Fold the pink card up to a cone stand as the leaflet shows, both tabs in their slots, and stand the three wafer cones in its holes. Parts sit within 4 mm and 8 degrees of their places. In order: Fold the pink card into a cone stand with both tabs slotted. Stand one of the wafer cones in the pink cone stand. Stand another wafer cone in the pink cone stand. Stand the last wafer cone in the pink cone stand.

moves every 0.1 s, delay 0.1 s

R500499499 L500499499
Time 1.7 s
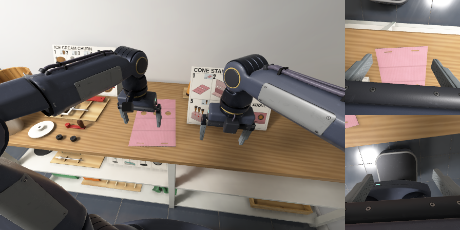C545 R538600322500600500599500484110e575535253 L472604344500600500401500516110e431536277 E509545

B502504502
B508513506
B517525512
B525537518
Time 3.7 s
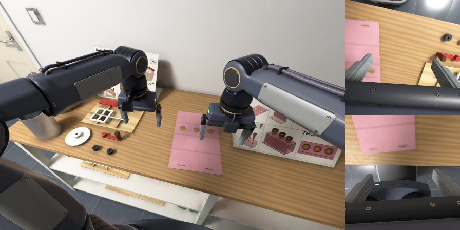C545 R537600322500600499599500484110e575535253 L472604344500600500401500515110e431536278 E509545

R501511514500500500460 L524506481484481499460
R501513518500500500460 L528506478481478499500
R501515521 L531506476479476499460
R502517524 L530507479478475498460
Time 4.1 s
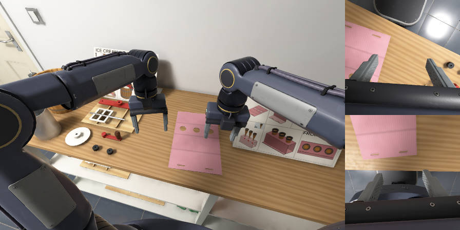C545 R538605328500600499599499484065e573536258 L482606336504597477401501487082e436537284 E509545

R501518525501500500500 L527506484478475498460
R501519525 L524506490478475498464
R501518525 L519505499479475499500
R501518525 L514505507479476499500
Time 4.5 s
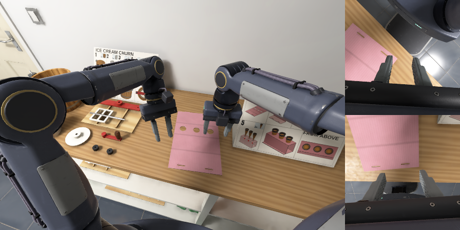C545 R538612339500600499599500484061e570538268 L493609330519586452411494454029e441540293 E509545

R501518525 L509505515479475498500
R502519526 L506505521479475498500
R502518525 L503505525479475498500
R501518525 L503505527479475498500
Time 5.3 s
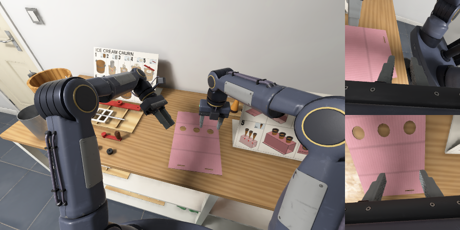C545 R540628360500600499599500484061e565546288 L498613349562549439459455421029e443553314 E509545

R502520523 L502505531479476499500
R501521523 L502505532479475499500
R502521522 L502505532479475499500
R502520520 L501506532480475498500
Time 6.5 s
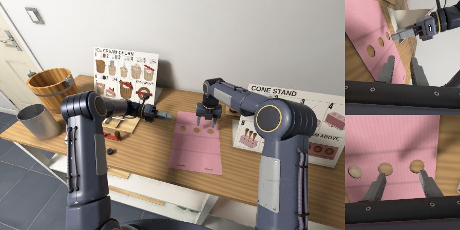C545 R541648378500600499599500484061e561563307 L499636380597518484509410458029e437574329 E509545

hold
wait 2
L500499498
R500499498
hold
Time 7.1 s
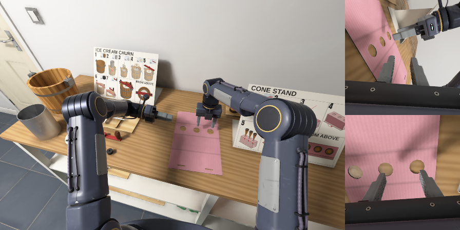C545 R541648379500600500599500484061e561563307 L499636380597518484510410457029e437574330 E509545

hold
hold
R500509499501499500500
R500518499 L500499498500499499500
R500523499
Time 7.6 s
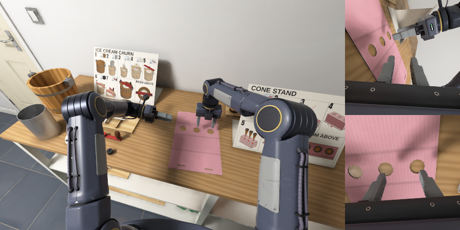C545 R541649379500600500599500485061e561563307 L499636380597518484510410457029e437574330 E509545

R500520499
R500515499 L500499499
R500509499
R500505499
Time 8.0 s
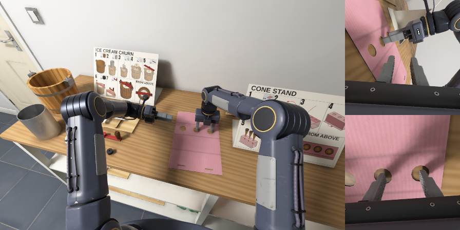C545 R541658378500600500599500485061e561566309 L499636380597517485509410457029e437574330 E509545

hold
L500499499
R501500499500500500476
hold
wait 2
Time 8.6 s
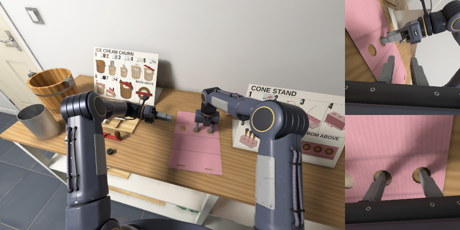C545 R541659379500600500599500485061e561566310 L499636380597517485509410457029e437574330 E509545

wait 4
R500500498500500500494
hold
hold
hold
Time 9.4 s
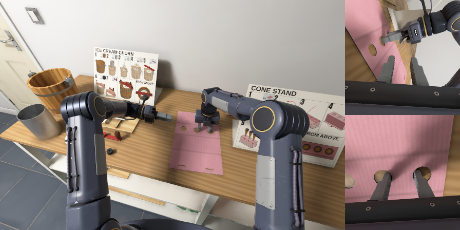C545 R541659378500600500599500485042e561566310 L499636380597517485509410457029e437574330 E509545

R500490498505500500500
R500479498510500499500
R500468497515500498500
R499466495516500498500
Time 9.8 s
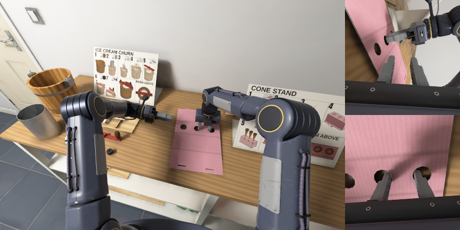C545 R541654378501600509599500485042e561562306 L499636380597517485509410457029e437574330 E509545

R499464492517500498500
R499466490516500498500
R499470490514500498500
R499476491512500498500
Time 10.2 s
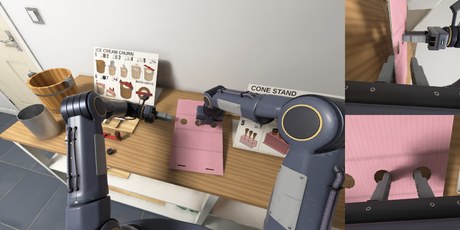C545 R541640375504595532599500485042e562549292 L499636380597517485509410457029e437574330 E509545

R499486494507500499500
hold
hold
hold
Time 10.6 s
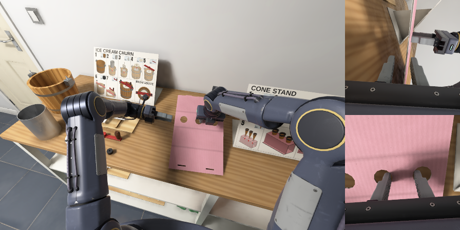C545 R540635373506591540599500485042e561544285 L499636380597517485509410457029e437574330 E509545

L514498497499500494500
L528496496498500489500
L530497495498500488500
L523497496499500490500
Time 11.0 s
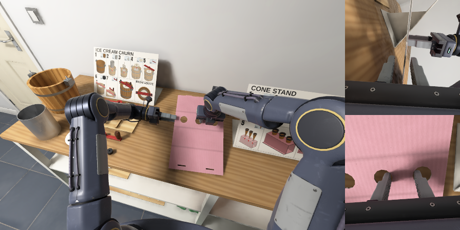C545 R540635373506591540599500485042e561544285 L506636379599507485500409459029e438577331 E509545

L513498497
L505498499500500498500
hold
L500499499500500500472
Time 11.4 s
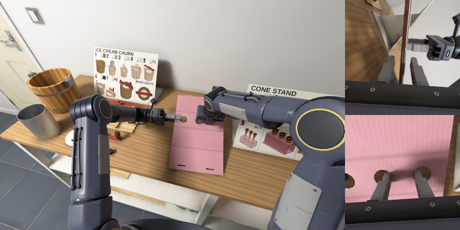C545 R540635373506591540599500485042e561544285 L511635378599500485494409460029e439580333 E509545

hold
hold
hold
hold
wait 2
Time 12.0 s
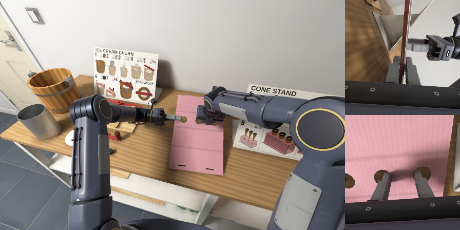C545 R540635373506591540599500485042e561544285 L511635378599500485494409460003e439580333 E509545

hold
L500500499
hold
hold
R500499499501500500518
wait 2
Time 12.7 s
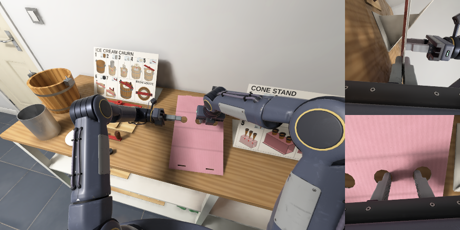C545 R540635374506591540599500485042e561544285 L511635378599500485494409460003e439580333 E509545

R501499499500500501500
hold
hold
R499495495
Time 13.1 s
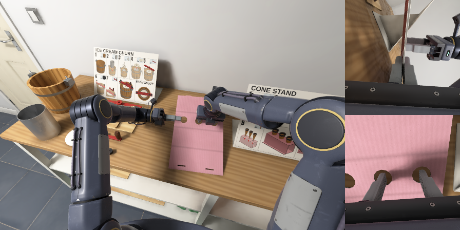C545 R540635374506591540599500485060e561544285 L511635378599500485494409460003e439580333 E509545

R497489487
R494493476498500500500
R490507464497500500500
R487520457496500500500 L500499499501500500500
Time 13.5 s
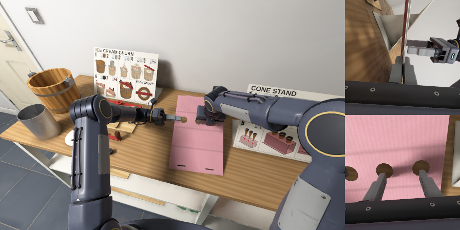C545 R539633369506592540599500485060e561542281 L511635378599500485494409460003e439580333 E509545

R486525455496500501500 L500498499503500499500
R486528455495500501500 L500497498507500499500
R487529456495500501500 L500496496511500498500
R489530463 L499496494515500498500
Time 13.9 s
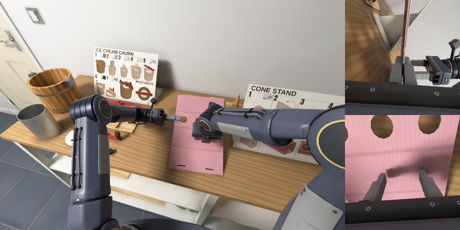C545 R533642351505594535599500485060e559539276 L511635378599500485493410456003e439580333 E509545

R493530472498500500500 L499496491517500497500
R496526482 L499497488520500497500e498493496
R498522487e492505511 L498497484523500496500
R499516491e496505510 L498492480526500496500
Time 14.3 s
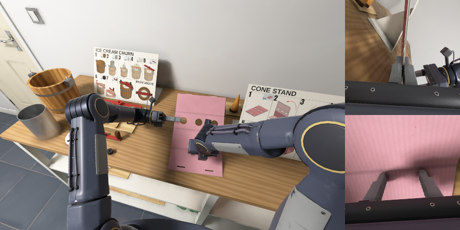C545 R530653340505595532599500485060e554539277 L510634375599501485490423437003e437577332 E509545

R500511494498500501500e498504508 L497485474529500495500
Re499503506 L497480470531500495500
L496481467531500495500
L496486467530501495500
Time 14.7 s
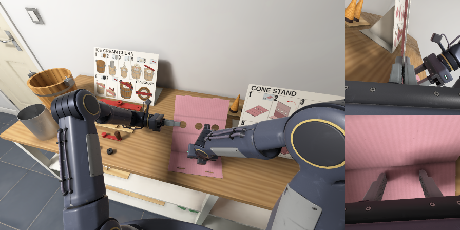C545 R530657339505595532599500485060e553540278 L508630365599501485487454412003e434570326 E509545

L496492469528501495500
R501502499 L498496474523501496500
L498499481516501497500
L499501488509501498500
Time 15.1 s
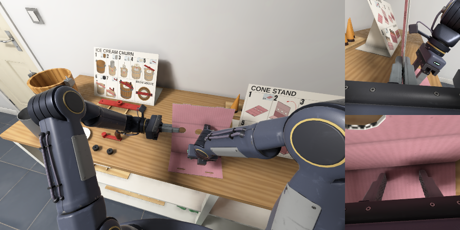C545 R530657338505595531599500485060e553540279 L507626354599500485485492401003e429563320 E509545

L500503493
hold
hold
hold
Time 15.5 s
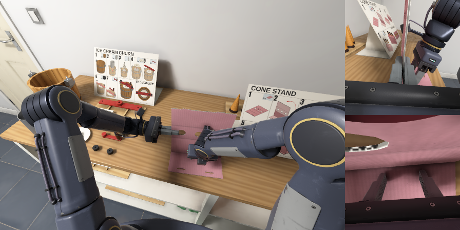C545 R530657338505595531599500485060e553540279 L506626351599500485485500401003e428562319 E509545

R499491490 L501503499
R498478481 L500502499500500500500
R497458476499500500500 L500502497503500499500
R497446477498500500500 L500502496506500499500
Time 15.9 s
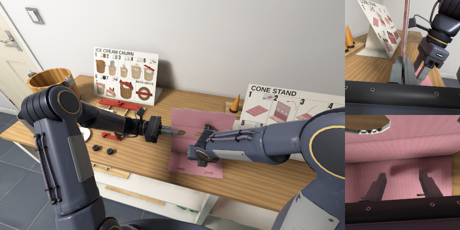C545 R529652333504595531599500485060e555538274 L506625351599500485485501401003e428562318 E509545

R497440476497500501500 L500502496509500499500
R497439474495500501500 L500503496511500498500
R496437472494500501500 L500503495515500498500
R495439471493500501500 L500504493518500497500
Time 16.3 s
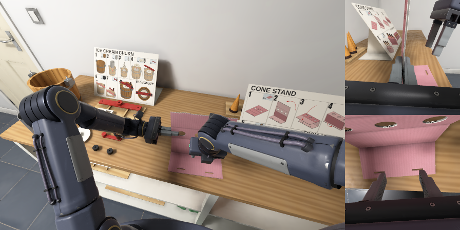C545 R528627323504596526599500485060e568534256 L506626350599500485485514402003e427562318 E509545

R495444470492500501500 L499505492522500497500
R495451470492500501500 L499506491526500496500
R496459472492500501500 L499507490530500496500
R497470476492500501500 L498509488533500495500
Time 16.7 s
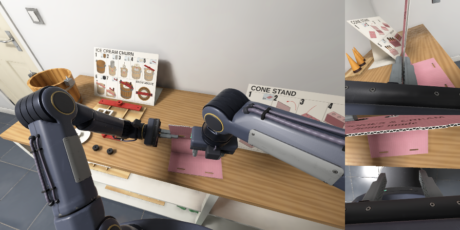C545 R525606312502599517599501485060e575535245 L506627347599500485486546412003e425562318 E509545

R498488483493500501500 L498511486535500495500
R498504489494500501500 L498513484538500495500
R499524495495500500500 L498514484538500495500e494507503
R500538499497500500500 L498514485536500495500
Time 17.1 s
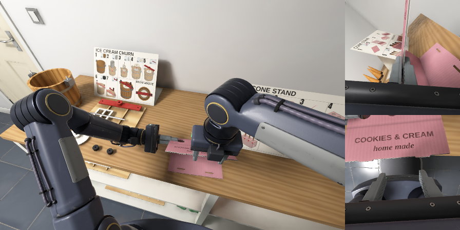C545 R525603306501600508599501485060e576535243 L505630341599500485492584446003e422564317 E509545

R501546500 L499513489531500496500
R501547500 L499511493524500497500
R501545500500500500500 L500508496516500498500
R500543500 L500506498510500499500
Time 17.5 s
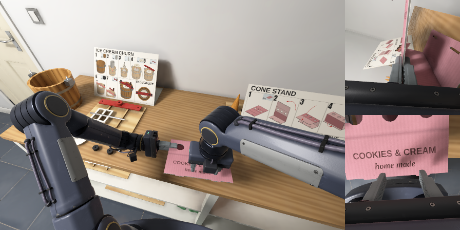C545 R525622306501600506599500485060e573534248 L504634337599500484498599484003e419566318 E509545

R500541500503500500500 L500504499505500499500
R501539503505500500500 L500503499
R502533507507500499500 L500502498
R503530513508500499500
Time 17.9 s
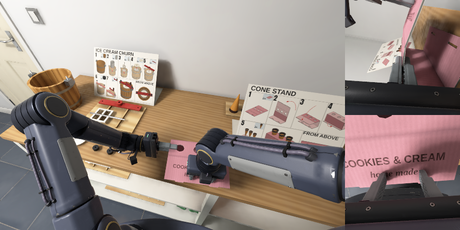C545 R525639307501600510599500485060e569534255 L504635337599500485499600493003e418567319 E509545

R503524517508500499500
R503518520506500499500 L500500497
R503513520506500499500
R503509519506500499500
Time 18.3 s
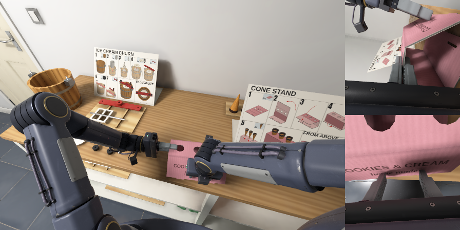C545 R526648314503598519599500485060e563534262 L504635337599500486499600492003e418567318 E509545

R503505516
R502502513503500500500
R502500509503501500500 L500501497
R501499506
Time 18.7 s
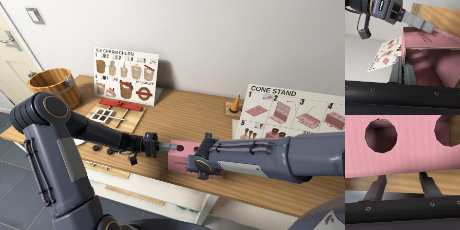C545 R527650320503597524599500486060e560535266 L504635337599500486499600492003e418567318 E509545

R501499503
R501499502501500500500
hold
hold
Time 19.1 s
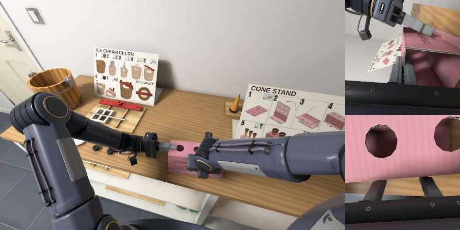C545 R527650321503597525599500485060e559535266 L504635337599500486499600492003e418567318 E509545

hold
R500499501 L500501496
hold
hold
R501498501
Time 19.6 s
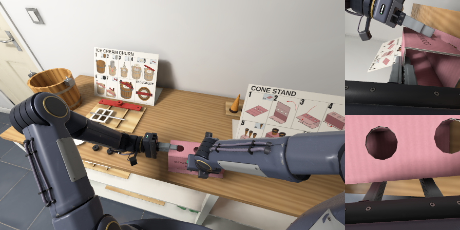C545 R527650321503597525599500485060e559535266 L504635337599499486499600492003e418567318 E509545

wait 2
R500499501 L500502497499501501500
R500500501 L500502497500501501500
L500502498501501500500
R501501500 L500502498501501500500
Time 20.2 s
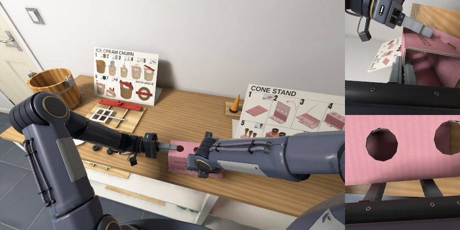C545 R527650321503597525599500485060e559535267 L504635337599500486499600493003e418567318 E509545

R501501500 L500503498502501500500
R500501500 L500503498503501500500
L500503498504501499500
L500504498504501500500
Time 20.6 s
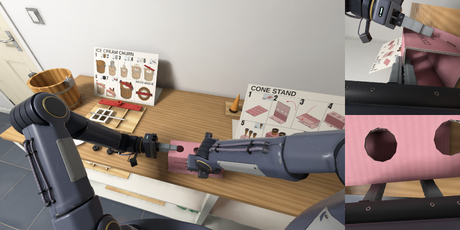C545 R527651321503597525599500485060e559535267 L504635337599500486500600497003e418567318 E509545

L500504498503501500500
hold
R500498498 L500502498
R500497496 L500500498
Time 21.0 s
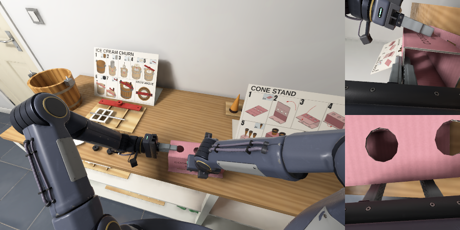C545 R527651321503597525599500485060e559535267 L504635336599499486501600499003e418568318 E509545

R500496495 L500499499
R499496494 L500497499
hold
hold
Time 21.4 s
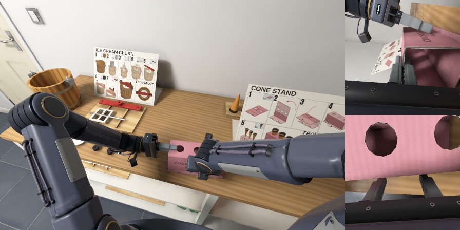C545 R527650319503597525599500485060e559535265 L504634336599500485500600500003e418567318 E509545

hold
R501498500 L500501499496501500500
L500502499493501501500
R501499502 L500502498492501501500
R501501503 L501501498494501501500
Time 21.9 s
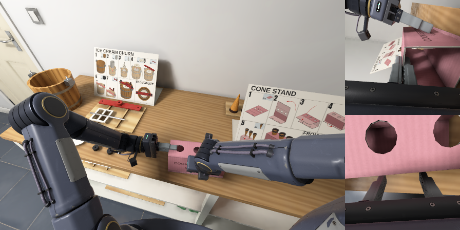C545 R527650319503597525599500485060e560535265 L504635337599500486500600496003e418567318 E509545

R501501504
R501500505
hold
hold
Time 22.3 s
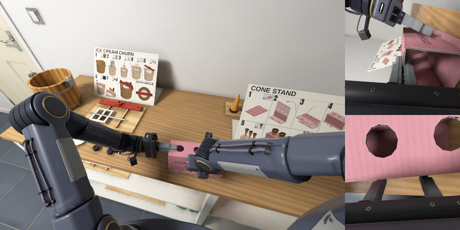C545 R527650321503597525599500485060e559535266 L504635337599500486499600492003e418567318 E509545

L500501497
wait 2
R501500501
L501502498500502500500
R501501501 L501502498501502500500
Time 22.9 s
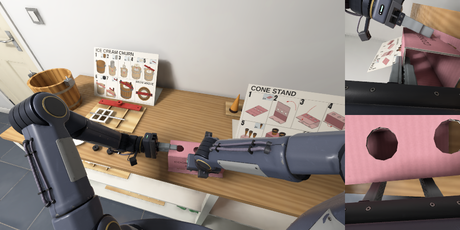C545 R527650321503597525599500485060e559535266 L504635337599500486499600492003e418567318 E509545

R501502501 L500502498502501500500
R501502500 L500503498502501500500
R501502500 L500503498503501499500
L501503498504501499500
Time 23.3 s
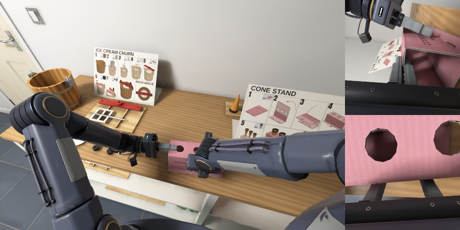C545 R527651321503597525599500485060e559535267 L504635337599500485499600496003e418567318 E509545

L500504498504501500500
L500504498504501500500
R500499500
R500498498 L500502499
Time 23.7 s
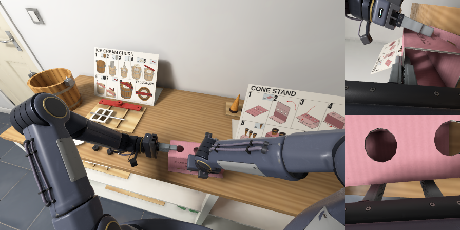C545 R527651321503597525599500485060e559535267 L504635337599499485501600499003e417568319 E509545

R500497497 L500500499
R500497495 L500499499501501501500
R499497494 L500497499
R499497496 L500498499500500500500
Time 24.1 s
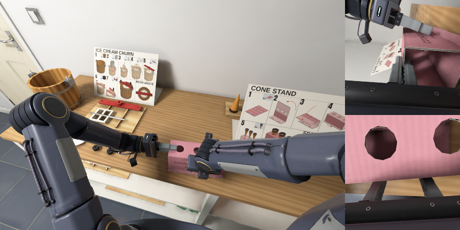C545 R527650320503597525599500485060e559535266 L504635336599500485500600500003e417567318 E509545

R500498498
hold
hold
L501500498496501500500
